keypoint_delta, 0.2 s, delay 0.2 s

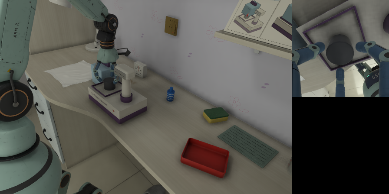R -152 464 858, 0 100 0, -21 -1 -98, 64, tips 0 -40 147, 35 20 147, -35 20 147. Base. Camera 587, 2 55 84, 100 -4 0

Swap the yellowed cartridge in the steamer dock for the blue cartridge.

R500522500495500475506500526t500508500i492495500m508496500 B500500500
